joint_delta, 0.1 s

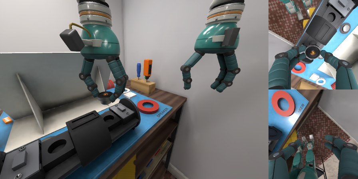R joints 84 75 -70 113 -83 87 -20, 415 -254 986, -1 0 -100, -23 -97 0, 66, tips 0 -42 145, 12 41 147, -12 41 147. L joints 87 35 -64 97 86 -98 -35, 429 25 975, 0 2 -100, 40 91 2, 37, tips 0 28 145, 12 -27 146, -12 -27 147. Torso joints 485. Base. Head -9 23. Camera 200 -15 1077, 91 -15 -39, -16 -99 0

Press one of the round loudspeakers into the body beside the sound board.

R500500500500500500500501t500500500i500501500m500500500 L496500494504493507317485t500492498i500505499m500505499 B500500500
